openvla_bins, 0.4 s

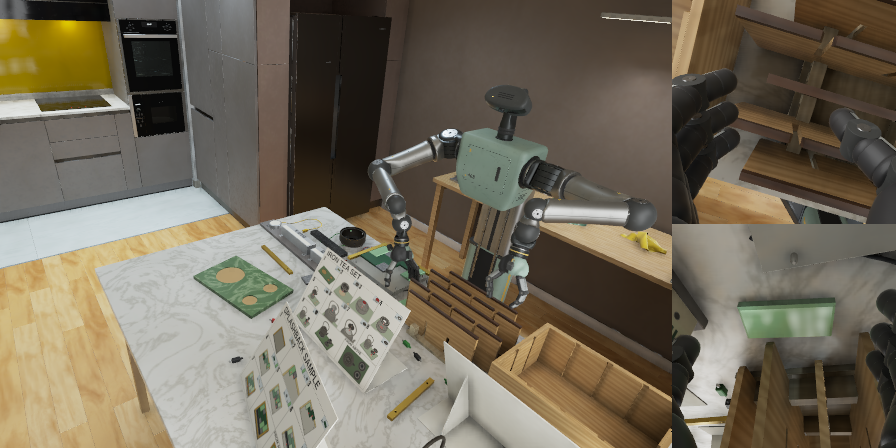R 262 225 1715, 2 98 21, 86 -12 49, 118, tips 0 -69 145, 23 67 147, 0 67 147, -23 67 147. L 546 244 1400, -29 95 11, -77 -30 57, 62, tips 0 41 145, 23 -39 147, 0 -39 147, -23 -39 147. Base. Camera 1080, 7 -88 -47

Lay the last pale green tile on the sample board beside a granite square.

128 134 127 135 126 129 238 128 128 128 128 128 128 128 128 128 128 128 128 127 127 129 128 128 128 125 128 128 128 128 128 128 128 128 128 128 128 128 128 128 128
